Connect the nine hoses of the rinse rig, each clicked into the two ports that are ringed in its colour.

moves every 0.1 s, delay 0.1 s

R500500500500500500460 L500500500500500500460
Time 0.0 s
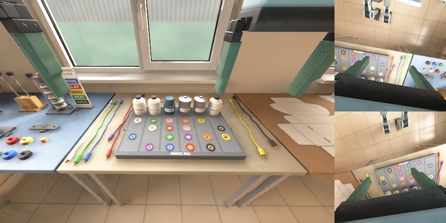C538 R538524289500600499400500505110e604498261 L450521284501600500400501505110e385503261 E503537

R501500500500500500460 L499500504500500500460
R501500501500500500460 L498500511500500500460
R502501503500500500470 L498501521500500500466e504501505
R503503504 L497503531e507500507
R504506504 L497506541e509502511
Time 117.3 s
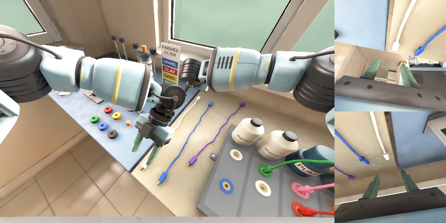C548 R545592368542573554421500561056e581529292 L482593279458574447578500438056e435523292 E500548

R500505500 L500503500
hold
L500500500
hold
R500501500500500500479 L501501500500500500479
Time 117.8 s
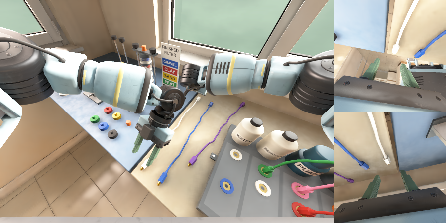C548 R545595368541573554421500561056e580531292 L482595279458574447578500438056e435524293 E500548

R500505499500501500500 L502505500
R500511499 L503510500500501501500
R499517499499501500500 L504516500
R499520499499502500500 L504519500
R499520499 L502519500
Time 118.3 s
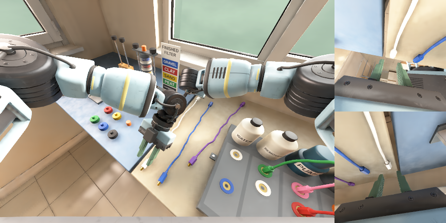C548 R545600367542573553422500562035e579533292 L483600279457573447578500437035e437526293 E500548

R499518499 L501517500
R500514500 L501514500
R500510500 L501509500
R500505500 L500505500
R500503500 L500503500
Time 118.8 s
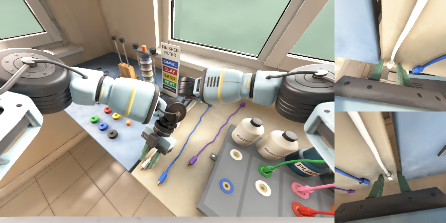C548 R544608367543573553422500563035e577538293 L484607279457573447578500437035e439532294 E500548

hold
hold
R500503500500500500465 L500502500500501500465
hold
hold
hold
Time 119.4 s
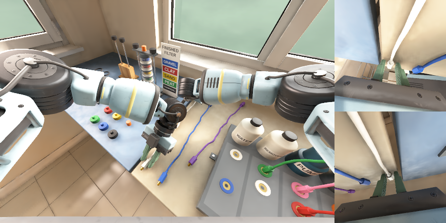C548 R544608367543573553422500563018e577539293 L484607279457573447577500437020e440532294 E500548

hold
hold
R500497500 L499496501
R500489500 L499487501
R499477499 L501475502
R498468496499500501500 L502466503501500499500
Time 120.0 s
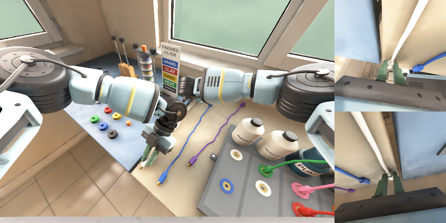C548 R544606367543573553422500563016e578537293 L484605279457573447577500437016e439531294 E500548

R497461492496502503500 L503457507503499497500e494469494
R496458488493504506500 L504453511506499495500
R498460485492508508500 L502456514509500493500
R502467483491511509500 L498463516510500492500
R504473483491513509500 L496470517509500492500
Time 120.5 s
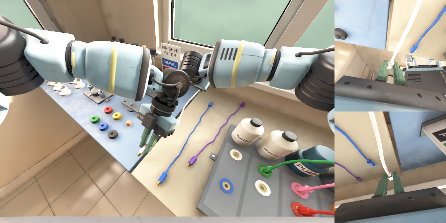C548 R543587362540581544426499568016e581526291 L485584284463581454578500437016e434516291 E500548

R505477484492515508500 L495475516509500493500
R506480484493516508500 L495478516509500494500
R505482484494516509500 L495479516508500494500
R504483484494515509500 L496481516508500494500
R503483484495515509500e507491496 L497482516508500494500
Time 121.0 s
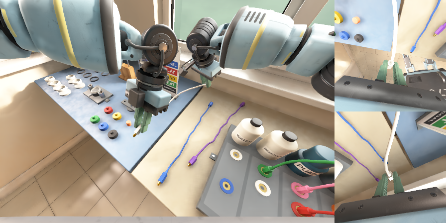C548 R546574353534591522448500585016e585521289 L483569293474591468578500437016e424507286 E500548

R503484484496516509500 L498483515508500494500
R502486484496516509500 L499484515508500493500
R501487484497515510500 L499485515508500493500
R500488485497515510500 L499487516508500494500
R500490485498516510500 L501489515508500494500e492494494
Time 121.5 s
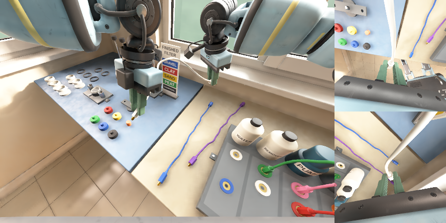C548 R547565344521597506474500597016e590518287 L482560301486598483578500438016e417503282 E500548

R499491486499516510500 L502490515508500494500
R498492487499515510500 L503492515508500494500e492502498
R497494488499515510500 L504493517508500494500e492509502
R497496489500516511500 L505495518508499494500e493508502
R497496491501516511500 L506496519508499494500
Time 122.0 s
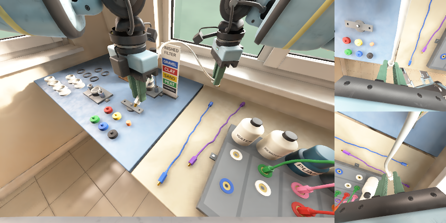C548 R546560337504600500504500600016e599518283 L483555310498600497578500438016e413503281 E500548

R497498492502515510500 L508498519508500494500
R496499494503515510500 L508500520508500494500
R495501495503515510500 L509501521509500493500
R495502496503515510500 L510502521509500493500
R495503497504515510500 L511504521508500494500
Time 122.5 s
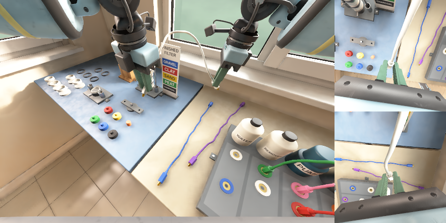C548 R544560333485599505533500594016e609520278 L487554321510599513579500439016e412505281 E500548

R495504498504515509500e515503490 L512505522508500494500
R495505499504514508500 L511506520508500495500
R495505499504512507500 L510506516507500495500
R496505500504510506500 L508505513505500496500
R497504501503507504500 L506504510504500497500
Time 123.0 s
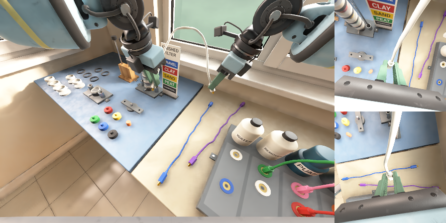C548 R541562332472594518557501582016e616523274 L493557331520594526579500439016e412509283 E500548

R498502500502505503500 L505503507503500498500
R499502500502503502500 L503502504502500498500
L501501502
hold
hold
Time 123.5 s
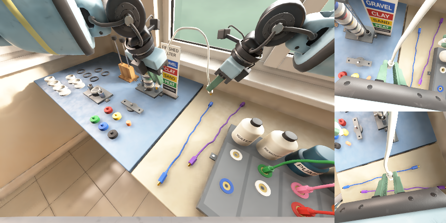C548 R541563332469592525564500577016e619524272 L496558335524592531579500439016e412510284 E500548

B499501497
R500500500500501499500 B496505489
B492511478
R498499498500500500500 B488517467
B484522456
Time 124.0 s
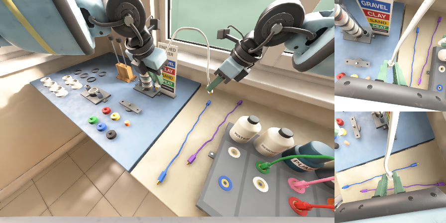C548 R540563332470592525565500576016e618524272 L496558335524592530579500439016e412510284 E500548

B481526446
R500499500 B478530438
B476534432
B475536428
B474537424
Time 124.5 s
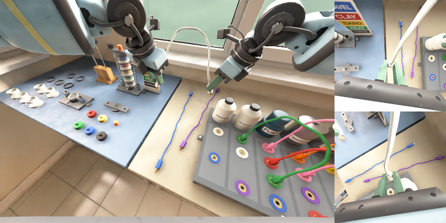C548 R540563332470592525564500577016e618524272 L496558335524592530579500439016e412510284 E500548

B474538423
B474538424
B475537426
B476534430
B478531437
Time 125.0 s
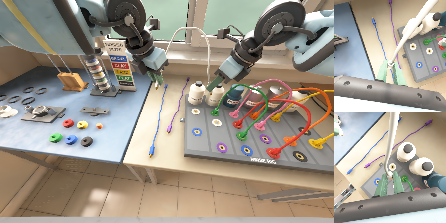C548 R540563332470592525564500577016e619524272 L496558335524592531579500439016e413510284 E500548

B481527445
B484523453
R500501501 B487518463
B491512474
B495506486
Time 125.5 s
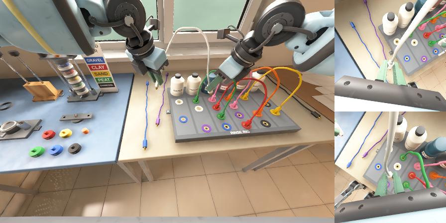C548 R540563332470592525564500577016e619524272 L496558335524592531579500439016e413510284 E500548

hold
hold
hold
hold
hold
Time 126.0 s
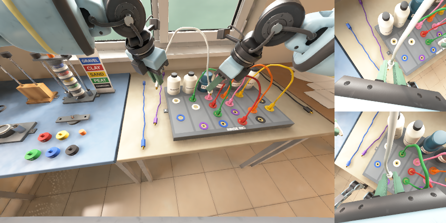C548 R540563332470592525564500577016e618524272 L496558335524592531579500439016e412510284 E500548

R499501500501502501500 L502501502501500499500
R498502501502504502500 L504502505502500498500
R497504501503507503500 L506504509504500498500
R497505501504509504500 L508506512505500497500
R496507502506512506500 L511508514506500495500
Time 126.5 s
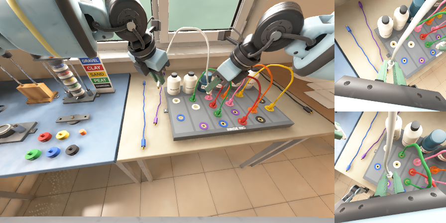C548 R539564332469590530570500571016e619525272 L498559338526590534579500439016e413511285 E500548

R495508503507514506500 L513509516507500494500
R494509504507514506500 L513511516508499494500
R495509504508514506500 L513511516509499494500
R496510504508515505500 L513511514508500494500
R495510505508515504500 L514511513508500494500
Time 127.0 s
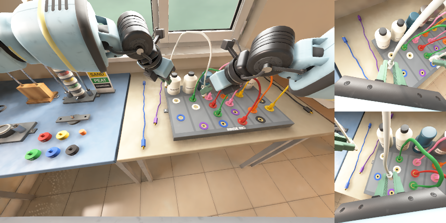C548 R537569334470581550586500551016e622528270 L505565346535581546580500439016e415516287 E500548

R495510506509514504500e494504506 L513512512508500495500
R496511506509515503500 L513513511508500495500
R497513507508515503500 L513516511507499495500
R497517509507515502500 L513519510506499495500e507513505
R502522512505512501500 L510526509504500497500e508516506
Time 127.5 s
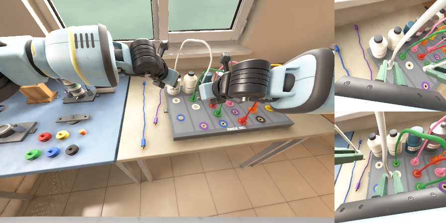C548 R535575338482571568597500525016e619531274 L512572352542570557580500440016e417523290 E500548

R506525513503509501500 L506530508
R509524512501505500500 L503528507501500499500
R509519510 L501522506
R507513507 L500515504
R504508505 L500510502
